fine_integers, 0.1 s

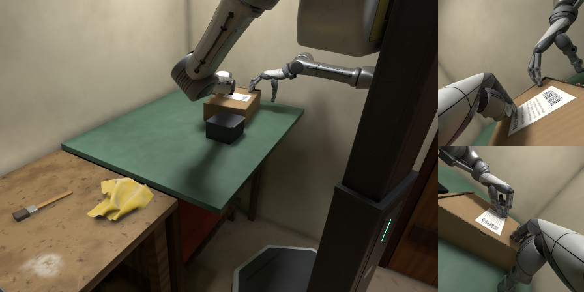R 538 -284 882, 25 10 -96, 89 36 27, 95, tips 10 -4 134, 25 107 136, 7 107 135, -11 107 132. L 640 -166 897, 30 -54 -78, -38 69 -62, 0, tips 19 -52 132, 17 -60 137, 7 -49 69, -11 -46 61. Base. Camera -305 725 1350, 65 -58 -50, -65 -76 3
53795,-28429,88151,16552,24643,3421,9513,959,-433,13407,2467,10679,13569,687,10720,13520,-1129,10694,13167,64008,-16590,89742,-7049,27323,-9500,0,1890,-5188,13244,1714,-6027,13685,690,-4873,6877,-1106,-4577,6104,0,0,0

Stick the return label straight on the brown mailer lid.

53775,-28541,87527,16743,24776,3158,9277,940,-419,13408,2469,10664,13574,531,10272,13657,-1125,10713,13164,63584,-17477,89420,-7077,27340,-9439,0,2093,-7601,11938,2414,-2427,11885,691,-4884,6881,-1107,-4580,6096,6,-4,-1
